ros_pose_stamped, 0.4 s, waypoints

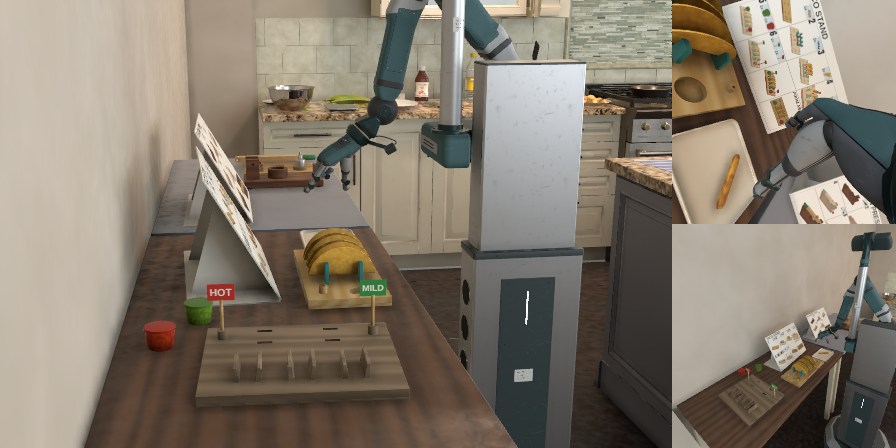R 62 452 155, 30 20 -93, -41 91 7, 68, tips 15 -11 123, 15 102 125, 6 43 74. Base. Camera -2025 694 597, 96 -12 -25, -13 -99 -1
pose: {position: {x: 0.0624, y: 0.4525, z: 0.1548}, orientation: {x: -0.201, y: 0.962, z: 0.070, w: 0.172}}
gripper: {position: 0.0684}
thumb: {thumb_x: 0.0149, thumb_y: -0.0110, thumb_z: 0.1233}
index: {index_x: 0.0150, index_y: 0.1017, index_z: 0.1250}
middle: {middle_x: 0.0061, middle_y: 0.0432, middle_z: 0.0744}
base: {forward: 0.0000, left: 0.0000, turn_left: 0.000}

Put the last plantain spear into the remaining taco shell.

pose: {position: {x: 0.0611, y: 0.4525, z: 0.1549}, orientation: {x: -0.201, y: 0.962, z: 0.070, w: 0.173}}
gripper: {position: 0.0686}
thumb: {thumb_x: 0.0147, thumb_y: -0.0111, thumb_z: 0.1238}
index: {index_x: 0.0150, index_y: 0.1041, index_z: 0.1241}
middle: {middle_x: 0.0061, middle_y: 0.0432, middle_z: 0.0745}
base: {forward: 0.0676, left: 0.0000, turn_left: 0.000}
